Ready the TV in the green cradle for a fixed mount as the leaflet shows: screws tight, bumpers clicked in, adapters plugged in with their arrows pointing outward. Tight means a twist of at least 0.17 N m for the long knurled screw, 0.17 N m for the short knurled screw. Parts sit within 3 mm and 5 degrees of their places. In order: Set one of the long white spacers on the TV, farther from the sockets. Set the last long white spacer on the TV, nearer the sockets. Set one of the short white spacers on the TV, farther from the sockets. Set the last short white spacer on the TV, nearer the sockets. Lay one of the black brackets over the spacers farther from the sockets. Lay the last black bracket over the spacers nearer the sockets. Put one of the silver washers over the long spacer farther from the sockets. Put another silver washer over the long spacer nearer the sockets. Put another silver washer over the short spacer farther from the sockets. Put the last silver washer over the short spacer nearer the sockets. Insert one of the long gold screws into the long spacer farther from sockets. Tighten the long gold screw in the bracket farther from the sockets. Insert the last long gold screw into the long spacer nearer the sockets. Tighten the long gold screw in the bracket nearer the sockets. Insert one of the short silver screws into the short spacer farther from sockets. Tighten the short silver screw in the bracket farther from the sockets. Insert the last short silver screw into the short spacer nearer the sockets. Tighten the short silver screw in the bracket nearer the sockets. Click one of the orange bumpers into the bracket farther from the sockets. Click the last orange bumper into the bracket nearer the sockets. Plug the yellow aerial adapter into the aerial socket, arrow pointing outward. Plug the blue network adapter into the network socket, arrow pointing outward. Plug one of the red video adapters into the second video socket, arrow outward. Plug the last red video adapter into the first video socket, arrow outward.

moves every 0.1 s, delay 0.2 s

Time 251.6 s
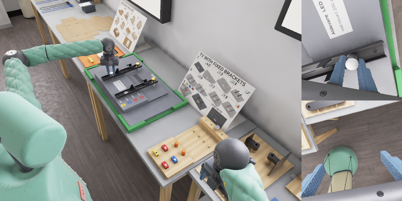C544 R554682334500600500554500416110e566657212 L437732557499600501400499502023e322671505

L499498499500501500511
hold
hold
hold
L500496499
L500486498
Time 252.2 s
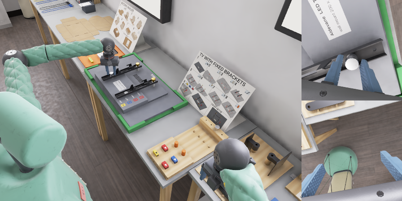C544 R554682334500600500554500416110e566657212 L437732557499600501400499506034e322671505

L502476496500499500500
L515474487500494500500
L530479477500490499500
L539490471500487500500
L544495468500485500500
